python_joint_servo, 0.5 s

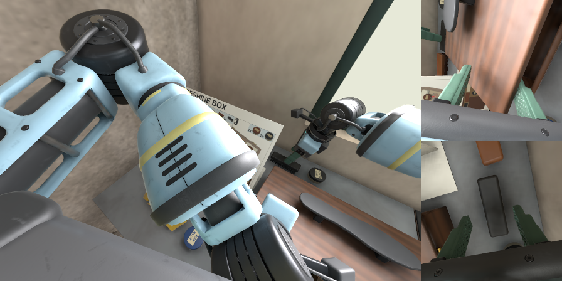R joints 109 32 -88 79 -91 74 -21, 611 -152 74, 9 22 -97, 92 -39 0, 61. L joints 133 0 -102 133 -119 84 27, 332 -61 152, 53 -22 -82, -76 29 -58, 59. Torso joints 404. Base. Head 17 46. Camera 191 24 510, 66 20 -72, 29 -96 0
right.servo_j([1.910, 0.552, -1.544, 1.372, -1.589, 1.285, -0.361])
right.gripper.move(0.061)
left.servo_j([2.328, 0.007, -1.783, 2.322, -2.081, 1.459, 0.470])
left.gripper.move(0.059)
torso.move(0.404)
base.move(0.000, 0.000, 0.000)
head.move(0.293, 0.805)

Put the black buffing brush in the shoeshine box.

right.servo_j([1.870, 0.539, -1.550, 1.339, -1.605, 1.245, -0.372])
left.servo_j([2.329, 0.005, -1.779, 2.312, -2.079, 1.457, 0.466])
left.gripper.move(0.058)
